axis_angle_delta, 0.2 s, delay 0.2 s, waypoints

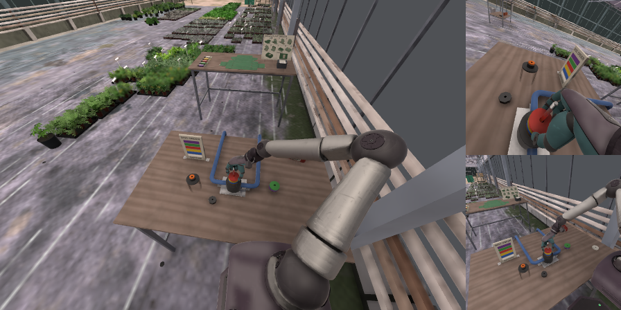R 466 192 109, -25 12 -96, 42 91 0, 31, tips 15 15 124, 15 77 125, 7 45 63, -10 42 56, -22 41 51. Base. Camera 21 160 778, 66 5 -75, 8 -100 0

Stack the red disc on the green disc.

position: 0.0 -0.1 3.5; rotation: -0.43 -0.17 -0.89 0.8; gripper: 1.5; thumb: 0.1 1.8 -0.3; index: 0.2 -1.8 -0.3; middle: 0.0 0.0 0.0; ring: 0.0 0.2 -0.1; little: 0.1 -0.1 0.1
base: 0.0 0.0 0.0
